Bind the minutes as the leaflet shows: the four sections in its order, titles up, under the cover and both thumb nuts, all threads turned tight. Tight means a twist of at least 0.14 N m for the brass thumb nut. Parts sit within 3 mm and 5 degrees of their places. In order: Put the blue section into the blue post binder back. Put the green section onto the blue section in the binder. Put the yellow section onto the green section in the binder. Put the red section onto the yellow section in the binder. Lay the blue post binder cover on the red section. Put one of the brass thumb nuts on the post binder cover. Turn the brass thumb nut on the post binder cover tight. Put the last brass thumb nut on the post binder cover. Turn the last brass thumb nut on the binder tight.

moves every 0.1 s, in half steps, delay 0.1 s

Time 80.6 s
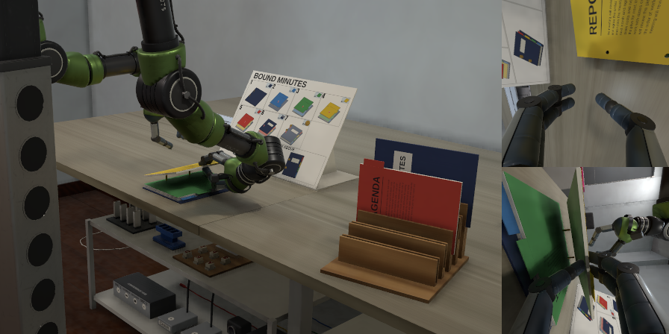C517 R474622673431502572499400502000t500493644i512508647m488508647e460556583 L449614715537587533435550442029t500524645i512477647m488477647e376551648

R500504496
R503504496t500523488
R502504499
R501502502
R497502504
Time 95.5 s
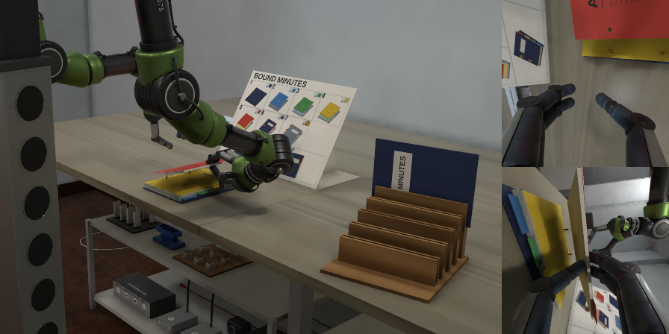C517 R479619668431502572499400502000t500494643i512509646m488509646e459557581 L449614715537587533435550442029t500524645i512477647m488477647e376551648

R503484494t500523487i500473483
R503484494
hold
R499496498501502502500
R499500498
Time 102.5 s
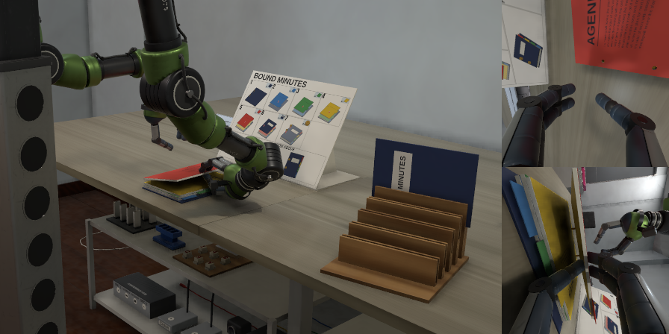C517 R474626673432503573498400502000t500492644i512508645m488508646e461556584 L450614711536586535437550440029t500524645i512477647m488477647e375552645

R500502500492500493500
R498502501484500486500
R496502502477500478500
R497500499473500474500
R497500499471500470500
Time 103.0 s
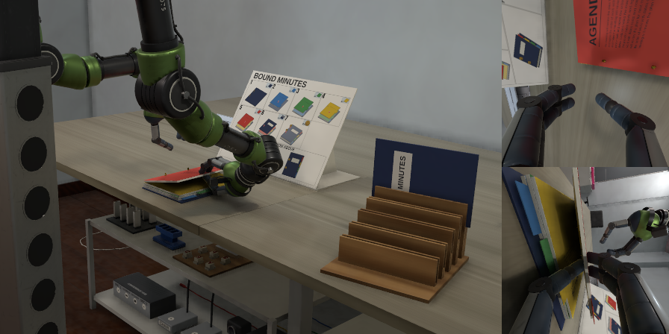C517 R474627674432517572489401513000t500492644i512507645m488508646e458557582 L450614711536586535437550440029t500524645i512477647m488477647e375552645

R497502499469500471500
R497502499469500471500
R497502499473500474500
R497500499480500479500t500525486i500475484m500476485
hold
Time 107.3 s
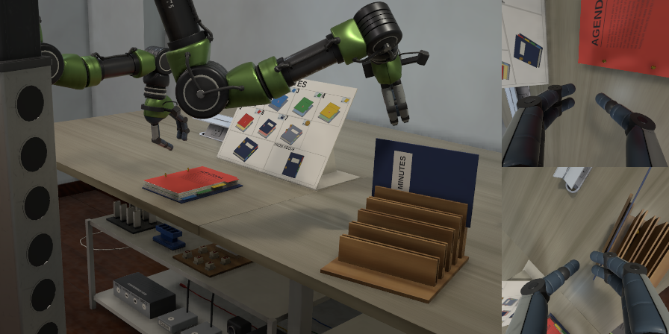C517 R584568591526594521474528407016t500483645i512515647m488516647e484551570 L450614711536586535437550441029t500524645i512477647m488477647e375552645

R548506441502554539500
R535510455501542529500
R520510469500526518500
hold
R501500493499506503500
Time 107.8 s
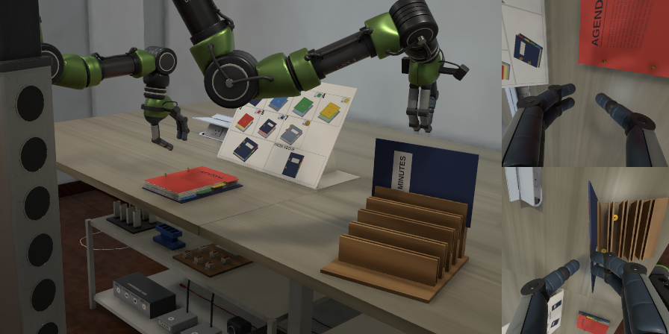C517 R591570583512598517445521419016t500483645i512515647m488516647e493546568 L450614711536586535437550441029t500524645i512477647m488477647e375552645

hold
hold
hold
R497516499
R497532499
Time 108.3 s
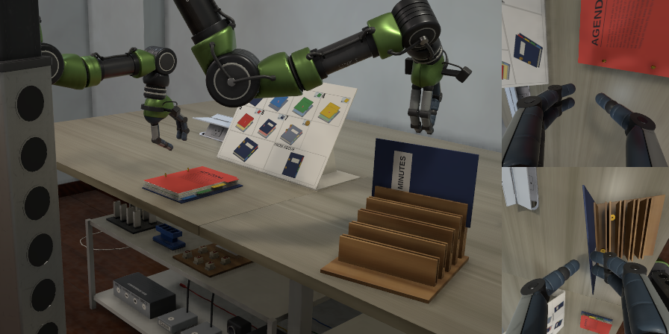C517 R591570582512598517444521420016t500483645i512515647m488516647e493546568 L450614711536586535437550440029t500524645i512477647m488477647e375552645

R497548499
R499550498
R497548499
R496542497
R496534497
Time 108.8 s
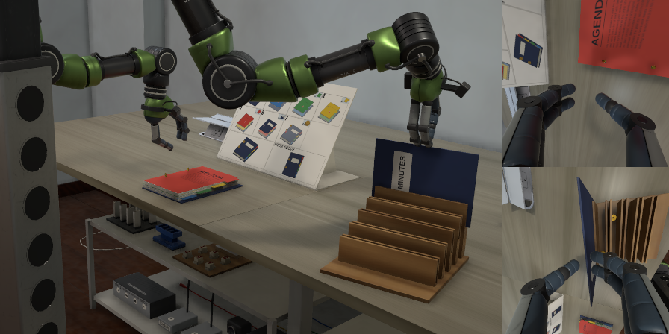C517 R591579582511598517444520419016t500483645i512515647m488516647e491548568 L450614711536586535437550440029t500524645i512477647m488477647e375552645

R497526499
R497516499
hold
hold
hold
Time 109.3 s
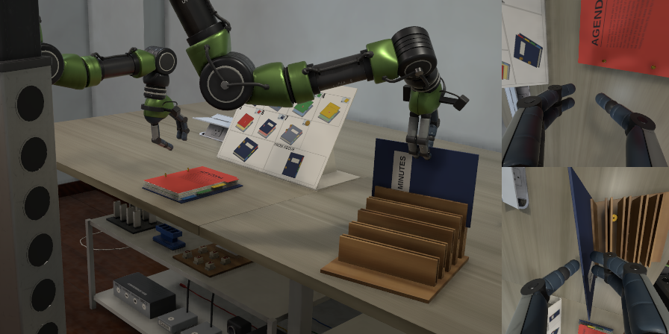C517 R591584582511598517444520419016t500483645i512515647m488516647e490548568 L450614711536586535437550440029t500524645i512477647m488477647e375552645

hold
R497498499498500501500t500504500i500495500m500495500
R498498501496500502500
Rt500504500i500495500m500495500
R498496501496500502500t500504500i500495500m500495500
Rt500504500i500495500m500495500
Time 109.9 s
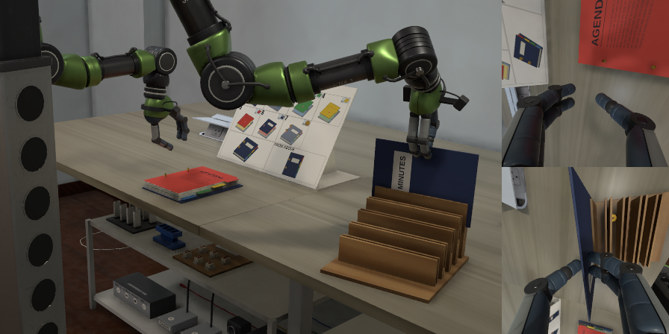C517 R591584582510598515444518419004t500488645i512509647m488510647e490548568 L450614711536586535437550440029t500524645i512477647m488477647e375552645

Rt500504500i500495500m500495500
Rt500504500i500496500m500495500
Rt500510495i500491496m500492496
R497496499t500522487i500482490m500483490
R497486499495500503500t500530479i500476485m500476485
R498472501490500507500t500528481m500477487
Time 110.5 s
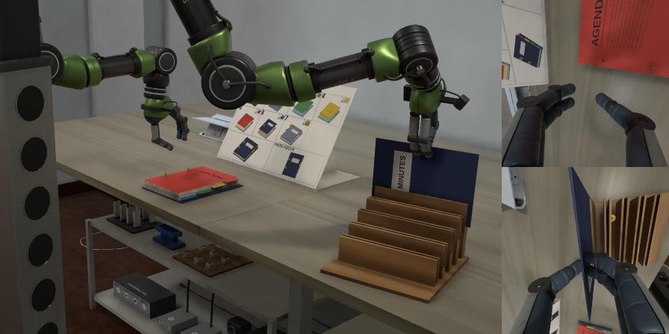C517 R591583582509599513444516419000t500492644i512506646m488506646e491548568 L450614711536586535437550441029t500524645i512477647m488477647e375552645

R499456503483500511500t500528482i500476486m500477487
R499448503476500515500
R500442504472500519500
R501438502470500520500
R495438496474500516500
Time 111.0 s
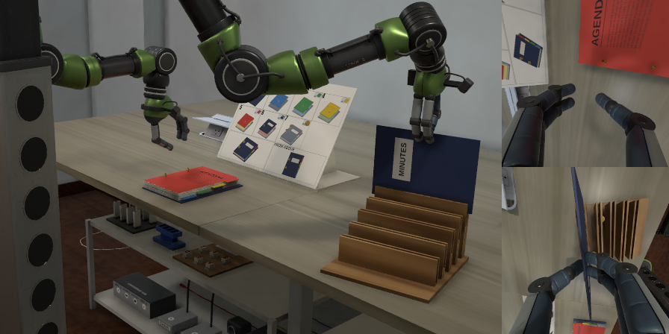C517 R591573583498600497443497418000t500493644i512506646m488506646e499543571 L450614711536586535437550440029t500524645i512477647m488477647e375552645

R490444485481500507500
R483460475488500499500
R479480468492500493500
R483502475494500492500
R491516487495500491500
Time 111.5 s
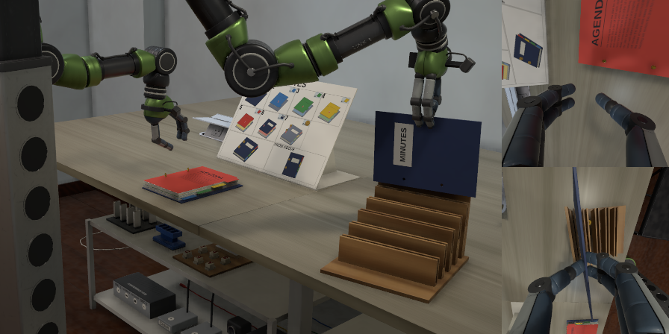C517 R589568578499599489443491418000t500493643i512506646m488506646e499543571 L450614711536586535437550441029t500524645i512477647m488477647e375552645

R500526500496500493500
R504534507496500493500
R501544502494500492500
R496554493492502489500
R492566484489502483500t500526484i500475486m500476486
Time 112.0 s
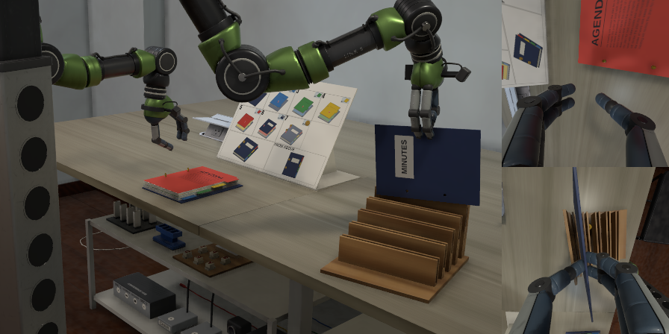C517 R589575578504599486443490419000t500493643i512506646m488506646e495545572 L450614711536586535437550440029t500524645i512477647m488477647e375552645

R489574479488502481500
R487578480488502481500
R488574481489502483500
R491566487
R492556493495500491500
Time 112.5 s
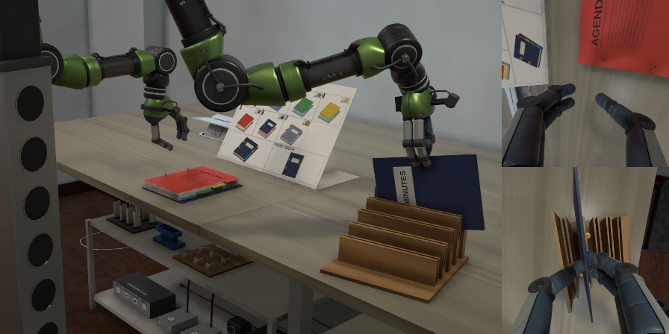C517 R588591574514597478440491420000t500493643i512506646m488506646e485550573 L450614711536586535437550440029t500524645i512477647m488477647e375552645

R484536504
R470520516
R457504525501500497500
R448500529504500498500
R441500530505500497500
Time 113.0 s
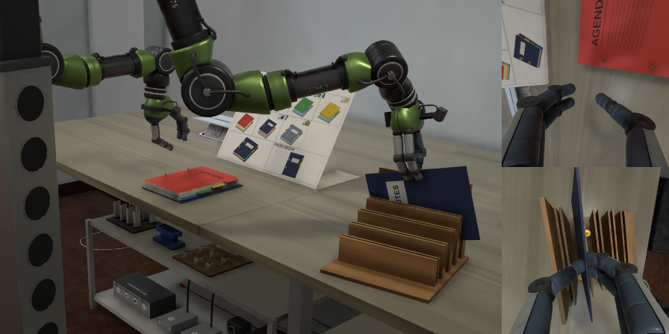C517 R582595578516596478440492420000t500493643i512506646m488506646e478553573 L450614711536586535437550440029t500524645i512477647m488477647e375552645

R441502530507500496500i500474485
R445504529
R451504528505500497500
R458504524
R465504520
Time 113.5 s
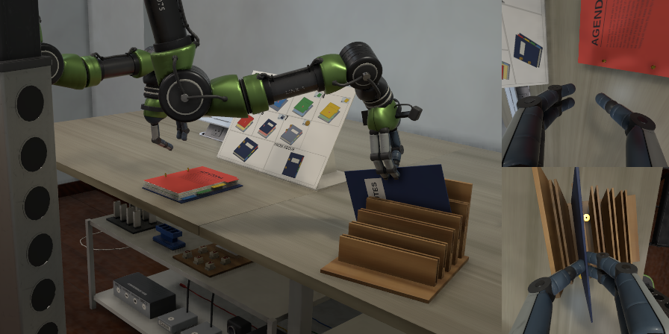C517 R573596584518597482440496420000t500493643i512506646m488506646e467556574 L450614711536586535437550440029t500524645i512477647m488477647e375552645

R475502513500500500500
hold
hold
hold
Rt500525485i500474484
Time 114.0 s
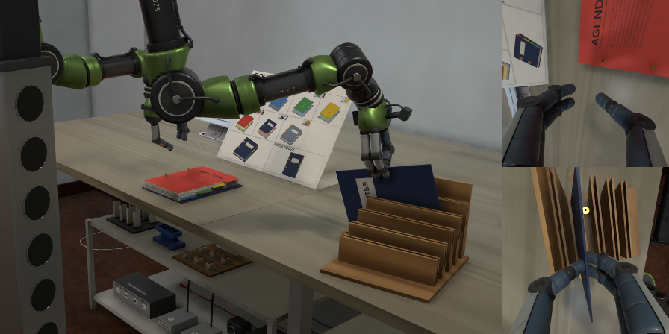C517 R571597585518597482440496420000t500493643i512506646m488506646e465556574 L450614711536586535437550440029t500524645i512477647m488477647e375552645

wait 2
R502486499498500501500
R508472498495500503500
R518454495494500505500
R527440491496500509500
R536428486501498511500
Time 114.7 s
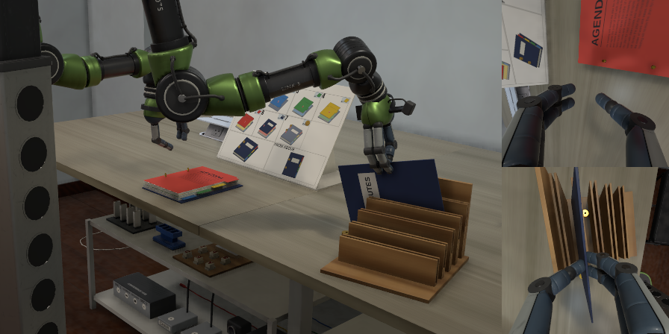C517 R573592585516597479440493420000t500493643i512506646m488506646e469555575 L450614711536586535437550440029t500524645i512477647m488477647e375552645

R543418482505498513500
R548412480507498514500
R550408479510498515500
R552408478510498515500
R551412476510498515500
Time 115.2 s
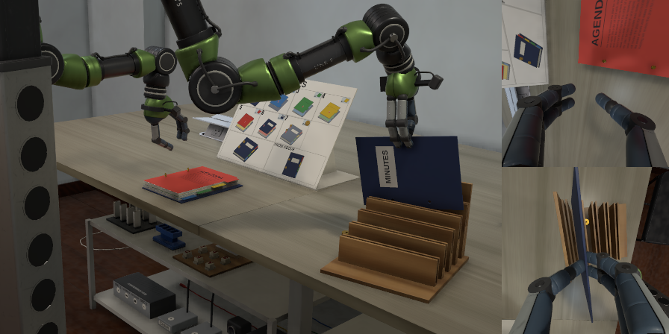C517 R583574581506599485442491419000t500493643i512506646m488506646e487549574 L450614711536586535437550441029t500524645i512477647m488477647e375552645

R554430461505500509500
R555452445500500500500
R555474428495500494500
R555488419494500488500
R554496418491500487500
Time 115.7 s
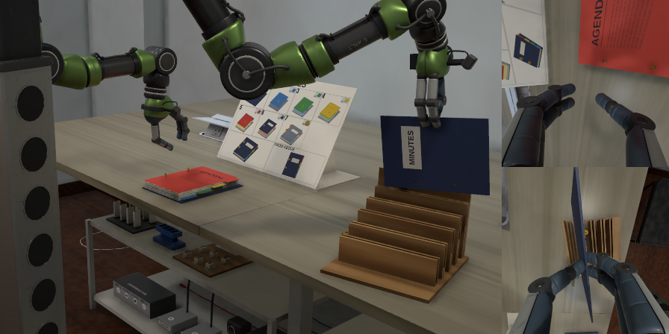C517 R593567571506599485442491419000t500493643i512506646m488506646e500542570 L450614711536586535437550440029t500524645i512477647m488477647e375552645

R551500420491500487500
R545500427491500487500t500524486i500473483m500475485
R540500434492500489500
R534500444494500489500
R528500454495500491500
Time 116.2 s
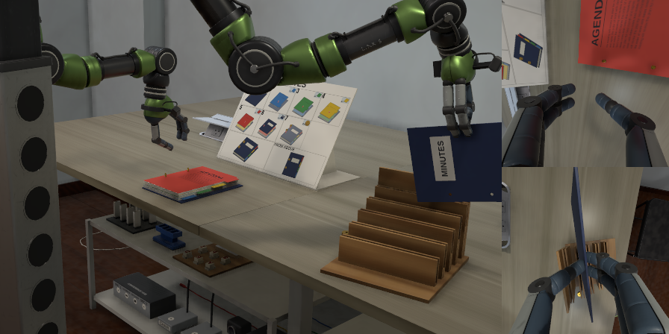C517 R603567556513597479442491419000t500493643i512506646m488506646e504539565 L450614711536586535437550440029t500524645i512477647m488477647e375552645

R518510470496500493500
R512520485
R512530496
R512538501
R512546496
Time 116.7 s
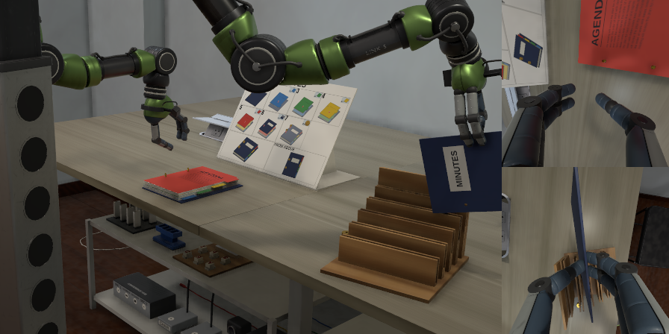C517 R607572553516596478441491420000t500493643i512506646m488506646e505539564 L450614711536586535437550440029t500524645i512477647m488477647e375552645

R510554486
R511564474502502499500
R512572467
R510574468503502496500
R508572471503502496500
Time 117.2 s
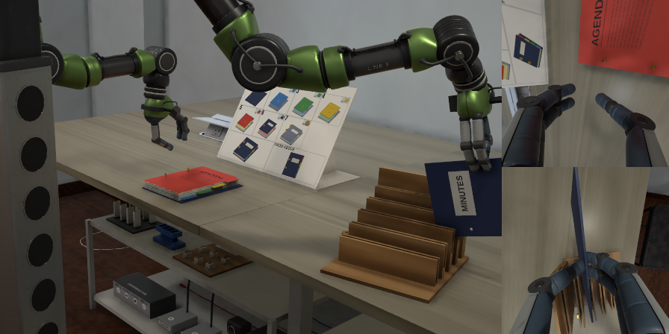C517 R609585548515596478441491420000t500493643i512506646m488506646e505538562 L450614711536586535437550441029t500524645i512477647m488477647e375552645

R503564480
R501554488
R499534494
R498518496
hold
